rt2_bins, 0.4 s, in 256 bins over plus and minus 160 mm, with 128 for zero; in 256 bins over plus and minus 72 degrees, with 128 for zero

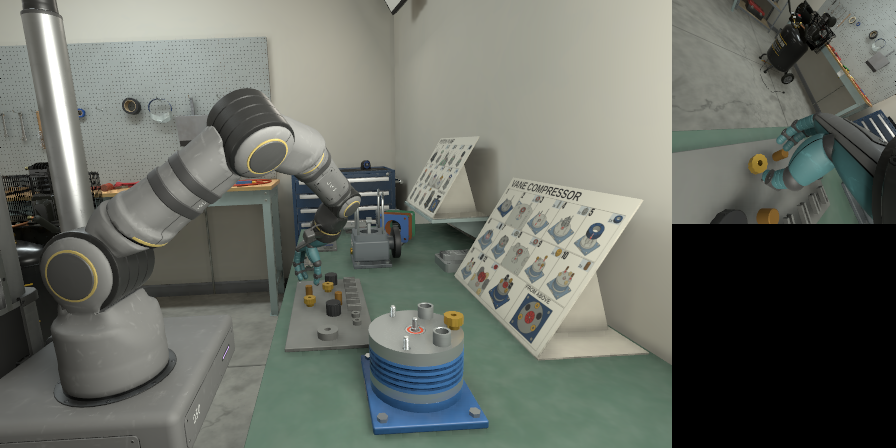R 314 342 76, 0 0 -100, -62 79 0, 38, tips 13 14 104, 20 65 105, 5 65 106. Base. Camera 360 -504 368, 2 98 -20, 100 -3 -4

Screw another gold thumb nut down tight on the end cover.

0 127 128 118 128 128 128 133 128 128 128 128 128 128 128 128 128 128 128 128
